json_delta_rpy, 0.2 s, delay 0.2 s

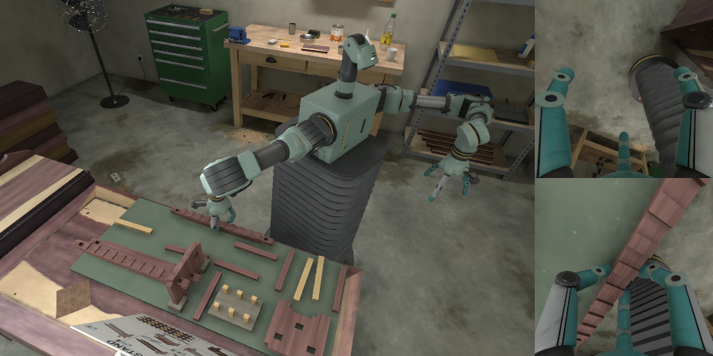R -123 -493 38, 0 0 -100, -41 91 0, 39, tips 0 -29 147, 23 14 146, -23 14 146. L 436 121 229, 0 0 -100, 0 -100 0, 142, tips 0 82 147, 71 -41 147, -71 -41 147. Base. Camera 535 -906 969, -52 53 -67, 70 72 3

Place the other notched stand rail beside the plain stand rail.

{"right": {"grip": 0.07, "thumb": {"thumb_x": 0.0, "thumb_y": 2.9, "thumb_z": -0.4}, "index": {"index_x": 3.3, "index_y": -0.4, "index_z": 2.8}, "middle": {"middle_x": -3.1, "middle_y": -1.4, "middle_z": 2.8}}}
